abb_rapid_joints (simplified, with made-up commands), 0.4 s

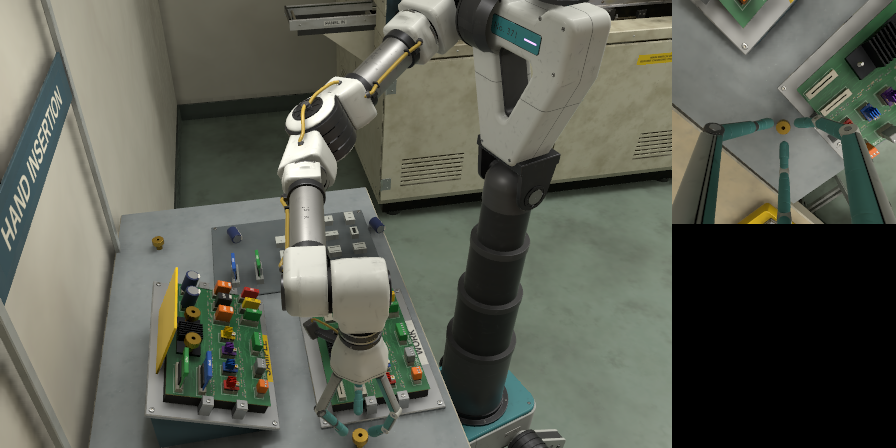R joints 66 -11 -83 56 -116 87 65, 472 245 47, 0 0 -100, -100 -2 0, 36, tips 0 -25 199, 21 12 200, -21 12 199. Torso joints 485. Base. Camera 758 748 892, -35 -71 -61, -89 45 -1
MoveAbsJ [66.5,-11.2,-82.6,56.1,-115.9,86.6,65.3], v10, fine, tool0;
g_MoveTo 36.1;
Set_thumb [0.0,-24.7,199.3];
Set_index [21.1,12.0,199.6];
Set_middle [-20.9,12.5,199.1];
Set_torso [484.9];
Set_base [0.0,0.0,0.0];

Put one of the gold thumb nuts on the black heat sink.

MoveAbsJ [65.1,-12.4,-83.4,53.2,-116.7,84.6,63.8], v50, fine, tool0;
g_MoveTo 35.6;
Set_thumb [0.0,-24.8,199.3];
Set_index [21.2,11.8,199.7];
Set_middle [-20.7,12.5,199.2];
